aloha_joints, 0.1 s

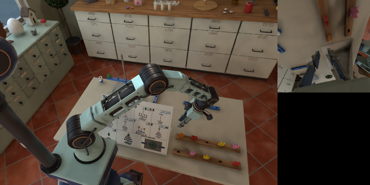R joints 55 56 1 76 14 68 28, 379 -377 112, 1 41 -91, -100 1 0, 34. Torso joints 372. Base. Camera -293 -397 1065, 64 25 -72, 29 -95 -8
[0.961, 0.983, 0.012, 1.324, 0.251, 1.189, 0.488, 0.24, 0.372, 0.000, 0.000, 0.000]

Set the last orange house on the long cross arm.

[1.012, 1.013, -0.002, 1.344, 0.241, 1.152, 0.424, 0.24, 0.372, 0.000, 0.000, 0.000]
